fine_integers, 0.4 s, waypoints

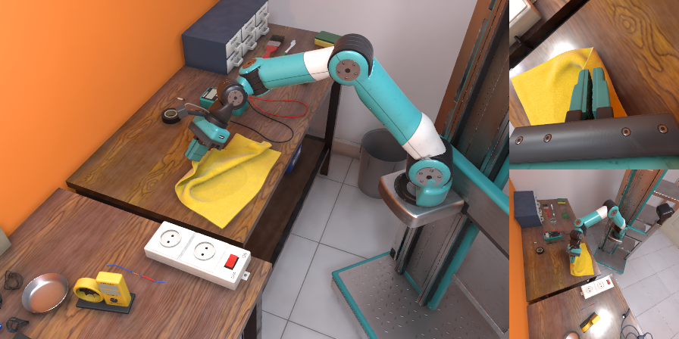R 785 -349 849, 65 17 -74, 26 -97 0, 3. Camera 950 509 1632, -26 -67 -70, -93 37 -1
78494,-34896,84949,-28225,-3726,-10993,303

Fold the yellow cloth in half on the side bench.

76372,-27733,84476,-28898,-1803,-10932,0
